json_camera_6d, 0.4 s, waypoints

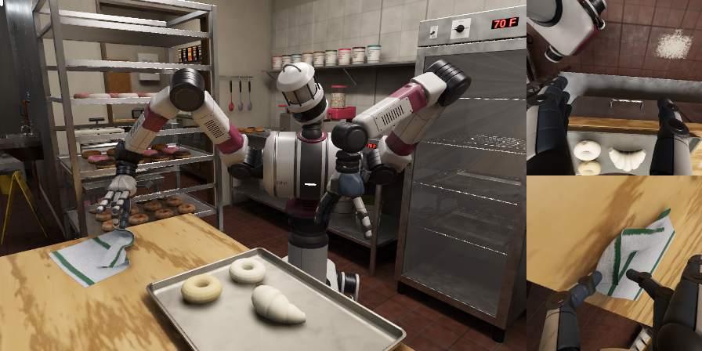R -443 144 1071, 2 94 -35, 3 -35 -94, 35, tips 0 -28 145, 23 101 130, 0 25 147, -23 101 131. L 215 130 924, 0 97 24, 61 19 -77, 126, tips 0 76 145, 23 -74 147, 0 -74 147, -23 -74 147. Camera 1350, 0 -97 -24
{"right": {"position": [-0.443, 0.144, 1.071], "rotation": [0.999, -0.009, 0.035, 0.029, -0.350, -0.936], "gripper": 0.035, "thumb": [0.000, -0.028, 0.145], "index": [0.023, 0.101, 0.130], "middle": [0.000, 0.025, 0.147], "ring": [-0.023, 0.101, 0.131]}, "left": {"position": [0.215, 0.130, 0.924], "rotation": [0.796, -0.146, 0.588, 0.606, 0.193, -0.772], "gripper": 0.126, "thumb": [0.000, 0.076, 0.145], "index": [0.023, -0.074, 0.147], "middle": [0.000, -0.074, 0.147], "ring": [-0.023, -0.074, 0.147]}}

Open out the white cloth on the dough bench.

{"right": {"position": [-0.424, 0.127, 1.025], "rotation": [0.933, -0.002, -0.360, -0.354, -0.194, -0.915], "gripper": 0.015, "thumb": [0.000, -0.020, 0.144], "index": [0.023, 0.102, 0.130], "middle": [0.000, 0.016, 0.144], "ring": [-0.023, 0.102, 0.129]}, "left": {"position": [0.215, 0.130, 0.924], "rotation": [0.796, -0.146, 0.588, 0.606, 0.193, -0.772], "gripper": 0.126, "thumb": [0.000, 0.076, 0.145], "index": [0.023, -0.074, 0.147], "middle": [0.000, -0.074, 0.147], "ring": [-0.023, -0.074, 0.147]}}
